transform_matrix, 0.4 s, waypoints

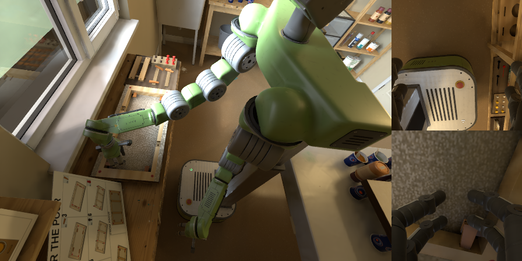R 547 82 816, -10 -3 -99, -31 95 0, 25, tips 18 -20 147, 18 21 146, -18 21 147, -18 -20 146. L 148 349 572, 0 0 -100, 99 -11 0, 126, tips 18 74 147, 18 -74 147, -18 -74 147, -18 74 147. Base. Camera 276 436 1636, -9 -57 -82, -99 -5 14
right matrix: -0.944 -0.314 -0.099 0.547 -0.313 0.949 -0.028 0.082 0.103 0.005 -0.995 0.816; gripper: 0.025; thumb: 0.018 -0.020 0.147; index: 0.018 0.021 0.146; middle: -0.018 0.021 0.147; ring: -0.018 -0.020 0.146
left matrix: 0.113 0.994 -0.001 0.148 0.994 -0.113 0.001 0.349 0.001 -0.001 -1.000 0.572; gripper: 0.126; thumb: 0.018 0.074 0.147; index: 0.018 -0.074 0.147; middle: -0.018 -0.074 0.147; ring: -0.018 0.074 0.147
base: 0.000 0.000 0.000

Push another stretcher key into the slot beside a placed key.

right matrix: -0.944 -0.314 -0.097 0.551 -0.313 0.949 -0.027 0.084 0.100 0.005 -0.995 0.816; index: 0.018 0.021 0.147; middle: -0.018 0.020 0.146
